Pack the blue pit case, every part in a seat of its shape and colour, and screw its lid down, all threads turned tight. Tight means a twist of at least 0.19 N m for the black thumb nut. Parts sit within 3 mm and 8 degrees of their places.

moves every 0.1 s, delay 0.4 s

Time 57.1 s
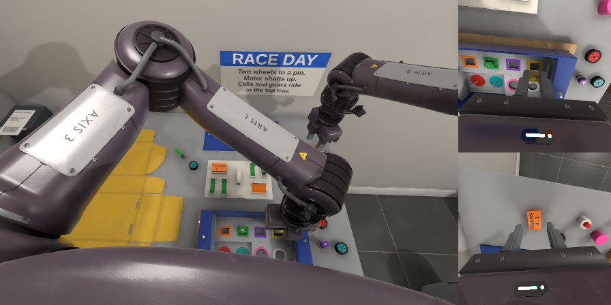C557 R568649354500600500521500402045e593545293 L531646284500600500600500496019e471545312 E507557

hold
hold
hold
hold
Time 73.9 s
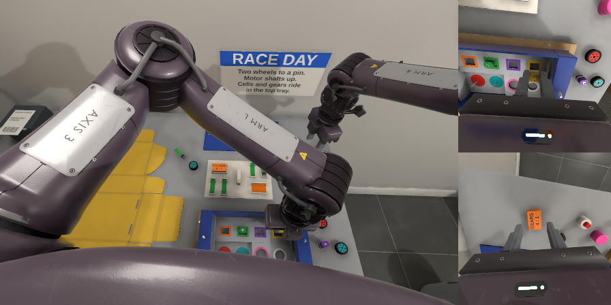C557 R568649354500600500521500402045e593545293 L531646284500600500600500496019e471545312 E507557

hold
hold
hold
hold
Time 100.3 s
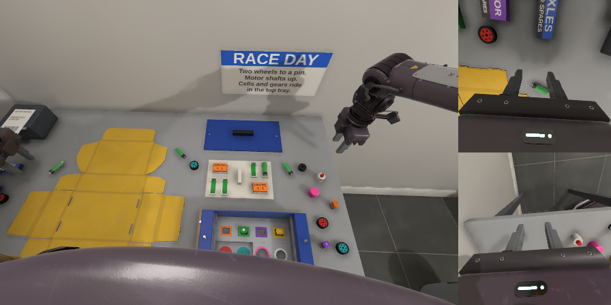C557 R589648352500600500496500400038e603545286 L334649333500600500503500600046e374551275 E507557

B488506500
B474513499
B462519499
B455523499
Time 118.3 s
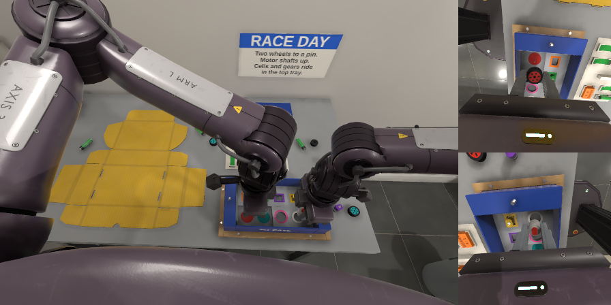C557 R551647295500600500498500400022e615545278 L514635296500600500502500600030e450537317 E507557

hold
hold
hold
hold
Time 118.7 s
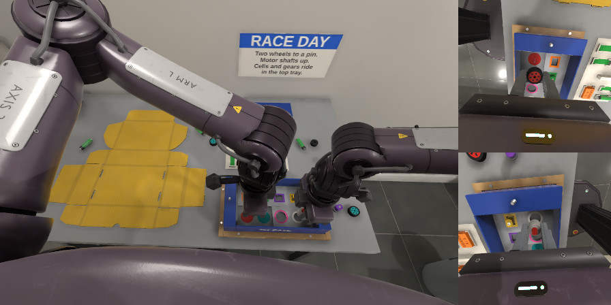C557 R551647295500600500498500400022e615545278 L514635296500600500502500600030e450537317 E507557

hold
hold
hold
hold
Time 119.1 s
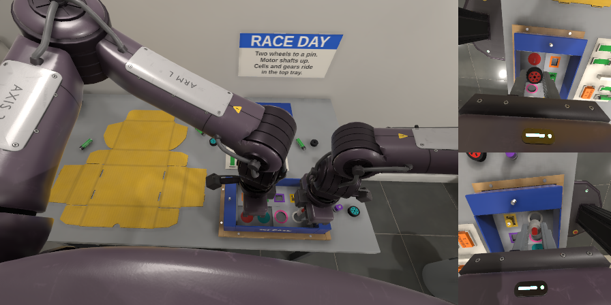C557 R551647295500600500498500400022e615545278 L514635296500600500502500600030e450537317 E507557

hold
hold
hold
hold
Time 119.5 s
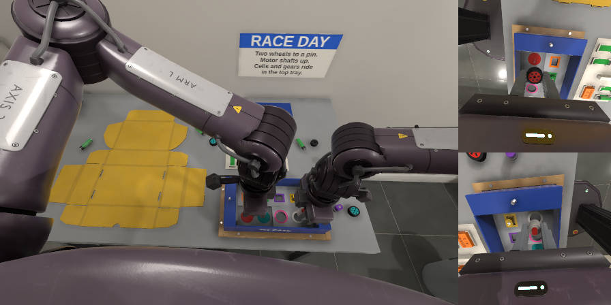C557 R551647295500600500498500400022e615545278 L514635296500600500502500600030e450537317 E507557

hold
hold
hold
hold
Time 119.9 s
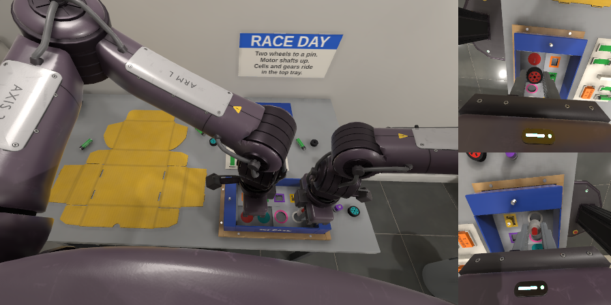C557 R551647295500600500498500400022e615545278 L514635296500600500502500600030e450537317 E507557

hold
hold
hold
hold
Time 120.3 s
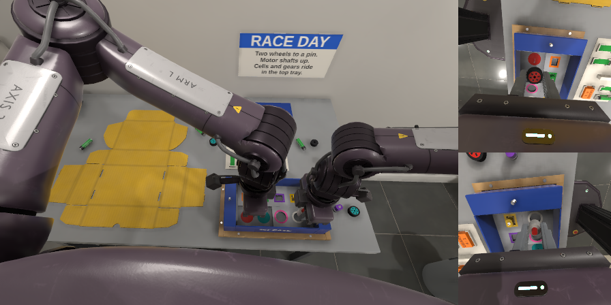C557 R551647295500600500498500400022e615545278 L514635296500600500502500600030e450537317 E507557

R499506498
R499513498
R499515498
R499514499
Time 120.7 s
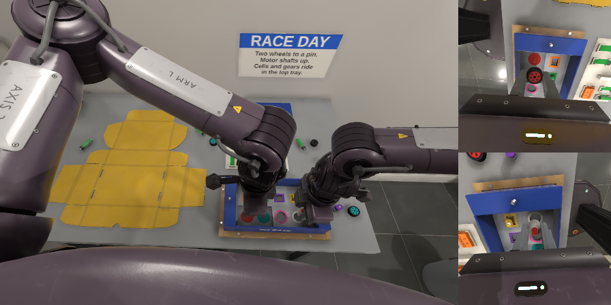C557 R551647295500600500498500400022e615545278 L514635296500600500502500600030e450537317 E507557

R499511499
R499507499
hold
hold
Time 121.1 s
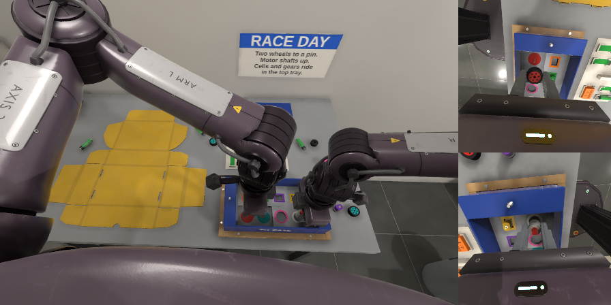C557 R551652295500600500498500400022e614548279 L514635296500600500502500600030e450537317 E507557

hold
hold
hold
hold
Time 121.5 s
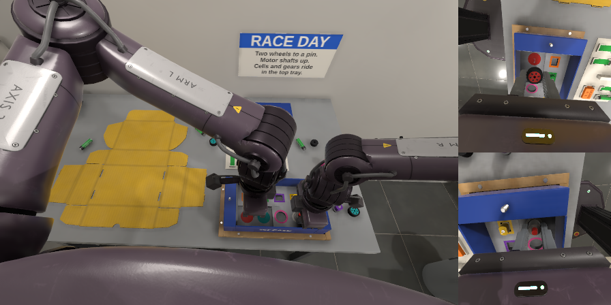C557 R551655294500600500498500400022e614550279 L514635296500600500502500600030e450537317 E507557

hold
hold
hold
hold
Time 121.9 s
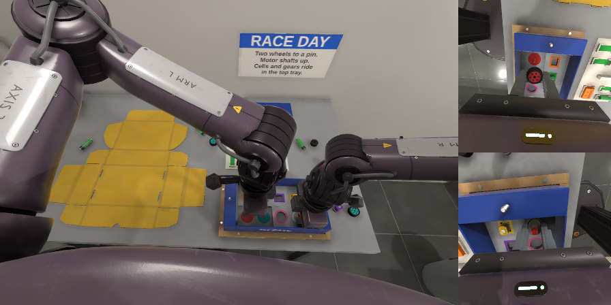C557 R551655295500600500498500400022e614550279 L514635296500600500502500600030e450537317 E507557

hold
hold
hold
hold
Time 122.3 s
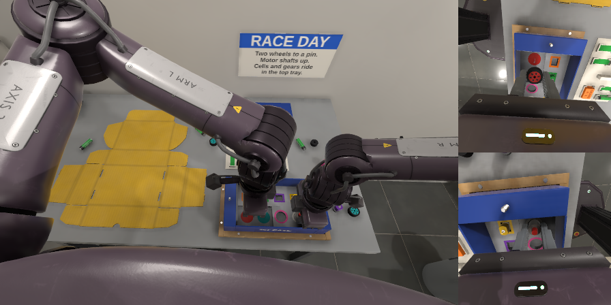C557 R551655295500600500498500400022e614550279 L514635296500600500502500600030e450537317 E507557

hold
hold
hold
hold
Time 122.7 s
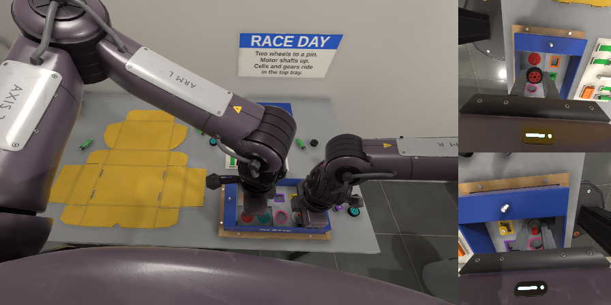C557 R551655295500600500498500400022e614550279 L514635296500600500502500600030e450537317 E507557

hold
hold
hold
hold
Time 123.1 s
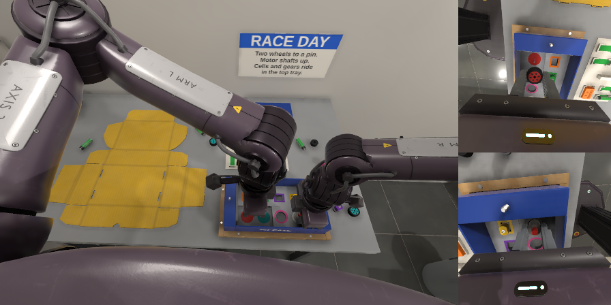C557 R551655295500600500498500400022e614550279 L514635296500600500502500600030e450537317 E507557

hold
hold
hold
hold
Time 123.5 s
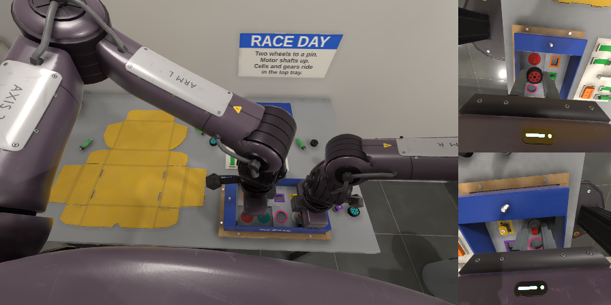C557 R551655295500600500498500400022e614550279 L514635296500600500502500600030e450537317 E507557

hold
hold
hold
hold
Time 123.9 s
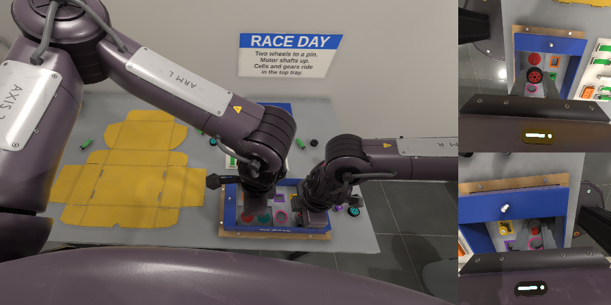C557 R551655295500600500498500400022e614550279 L514635296500600500502500600030e450537317 E507557

hold
R500503500
R500506499500500499510
R499504499500500500509
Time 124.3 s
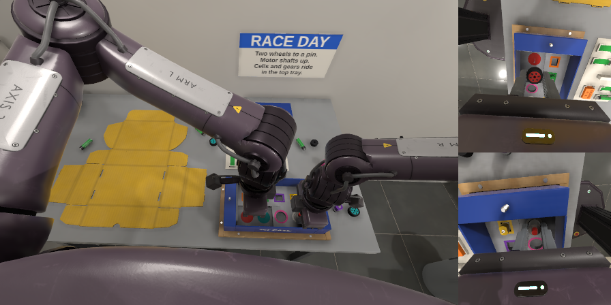C557 R551655295500600500498500400022e614550279 L514635296500600500502500600030e450537317 E507557

hold
hold
R499500499
hold
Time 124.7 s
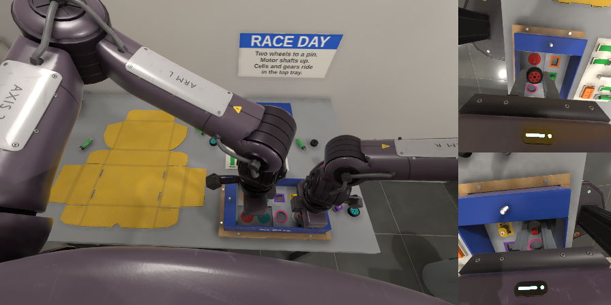C557 R552656295500600500498500400022e614550280 L514635296500600500502500600030e450537317 E507557

R499498499
R499493499
R500485500500501499500 L499501499
R502475502500508499500 L499502499
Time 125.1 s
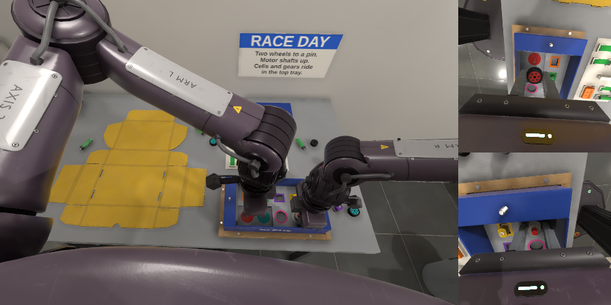C557 R551657295499600500498500400031e614551280 L514635296500600500502500600030e450537317 E507557

R505468504500516500500e507483490 L499503499
R516468512500524500500 L499504499
R528473521500530500500 L499506499
R535481526500534500500 L500508499
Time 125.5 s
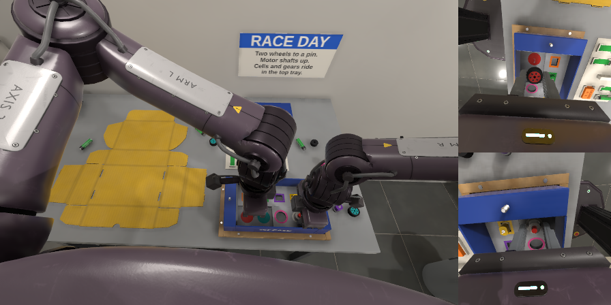C557 R552650295500600500493500400031e615548278 L514636296499600500502500600030e450537317 E507557

R537489529500534500500 L500509499
R538496530500534499500e506500490 L499509499
R538500530500534499500e503500495 L499509499
R538504529500534500500e502502497 L499509499
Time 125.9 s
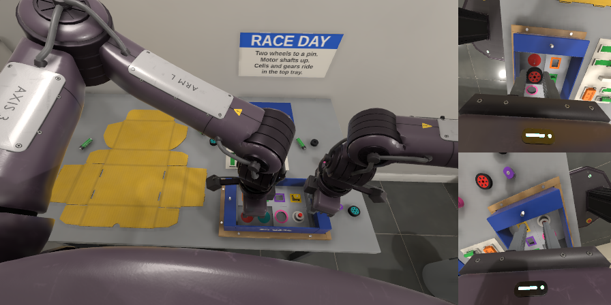C557 R561639302500600500458500409031e622542269 L514638296500600500502500600030e451539317 E507557

R538507528500534500500e500506500 L499508499
R537512527500533499500e498506505 L499506499
R533515526501532499500e496507509 L499504499
R524517519501526499500 L499503499
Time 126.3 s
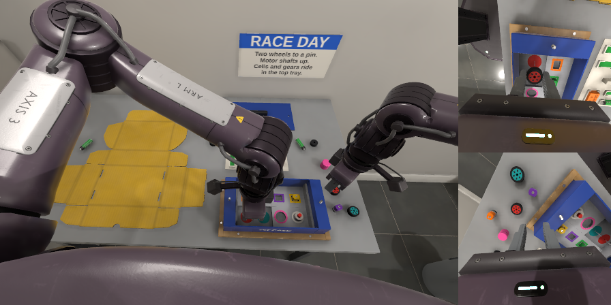C557 R580639317500600500414499449031e624544265 L514643296499600500502500600030e452542317 E507557

R515518511500519499500 L499503499
R506512505500511500500
R501505501501506500500
R499502499
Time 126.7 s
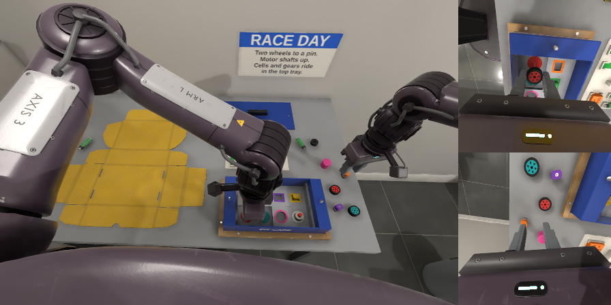C557 R593644328500600500401500490031e622546267 L514644296499600500502500600030e452543317 E507557

R499500499
hold
hold
hold
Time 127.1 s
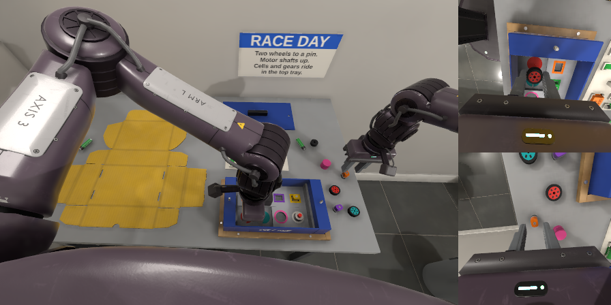C557 R599650328500600500400500506031e624549266 L516646294500600500503500600030e454544316 E507557

L499500499
hold
hold
hold
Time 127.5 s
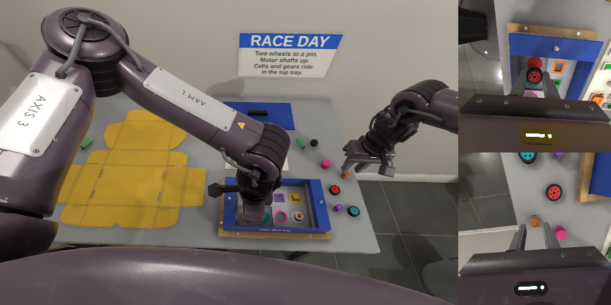C557 R596649330500600500400500505031e622548268 L514645296500600500502500600030e452543317 E507557

hold
hold
hold
hold
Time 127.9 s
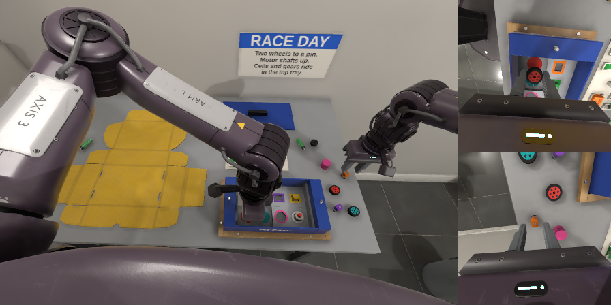C557 R596649330500600500400500505031e622548268 L514646296500600500502500600030e452544317 E507557

hold
hold
hold
hold
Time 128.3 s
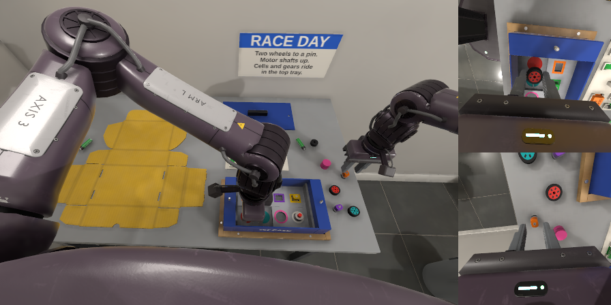C557 R596649330500600500400500505031e622548268 L514646296500600500502500600030e452544317 E507557

hold
hold
hold
hold
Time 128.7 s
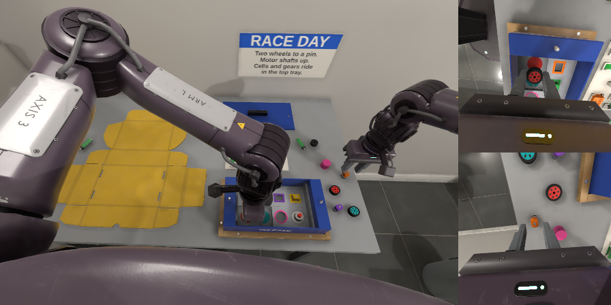C557 R596649330500600500400500505031e622548268 L514646296500600500502500600030e452544317 E507557

hold
hold
hold
hold
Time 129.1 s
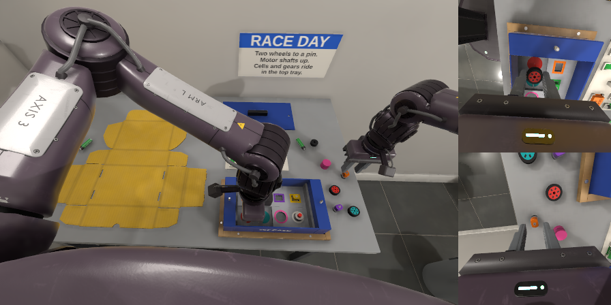C557 R596649330500600500400500505031e622548268 L514646296500600500502500600030e452544317 E507557

hold
hold
hold
hold
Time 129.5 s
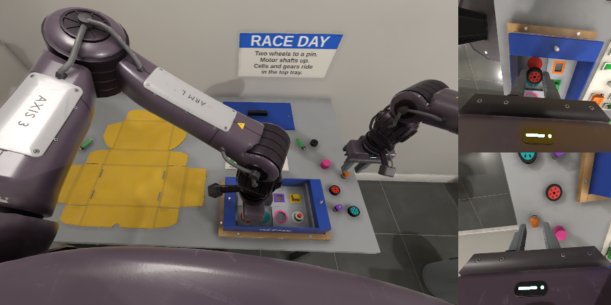C557 R596649330500600500400500505031e622548268 L514646296500600500502500600030e452544317 E507557

hold
hold
hold
hold
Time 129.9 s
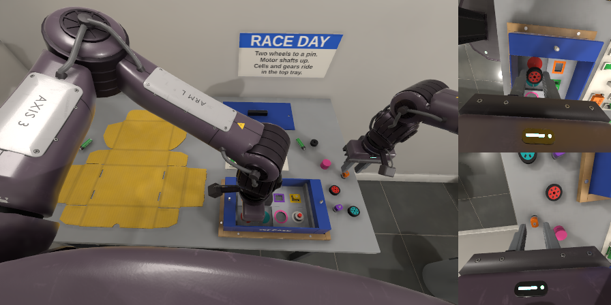C557 R596649330500600500400500505031e622548268 L514646296500600500502500600030e452544317 E507557

hold
hold
hold
hold
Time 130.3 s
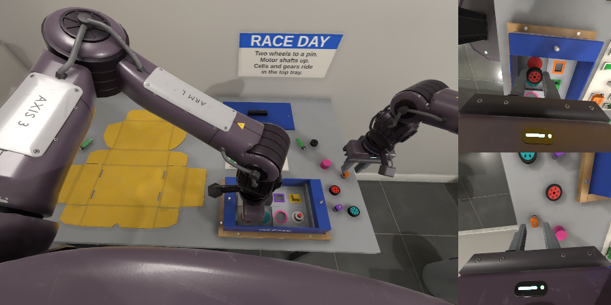C557 R596649330500600500400500505031e622548268 L514646296500600500502500600030e452544317 E507557

hold
R499500499500498500500 L498506499
R499501499500496500500 L498512499
R499503499500493500500 L499512499501500499500
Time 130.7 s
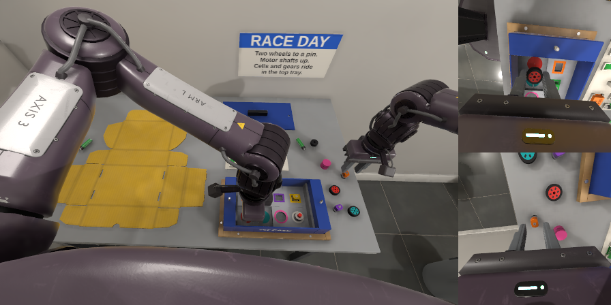C557 R596649330500600500400500505031e622548268 L514646296500600500502500600030e452544317 E507557

R499506499500491500500 L499510499
R499511499500493500500 L499508499
R499514499 L499506499
R499513499500499499500 L499503500
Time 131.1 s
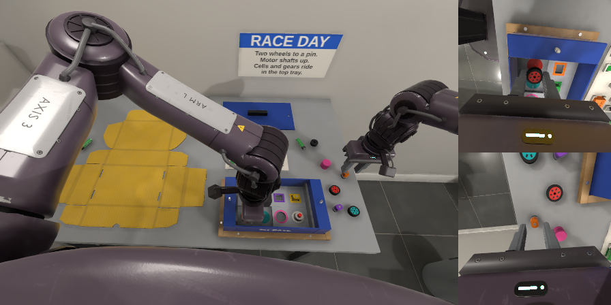C557 R596650330500600500400500499031e622549268 L514650296500600500502500600030e453546317 E507557

R499509500
R500504499
hold
R499499499
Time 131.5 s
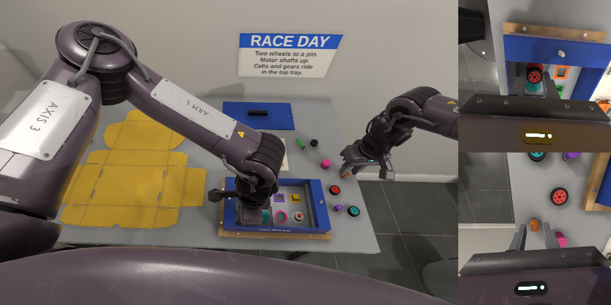C557 R596656330500600500400500493031e621551270 L514653296500600500502500600030e453548317 E507557

hold
hold
hold
hold
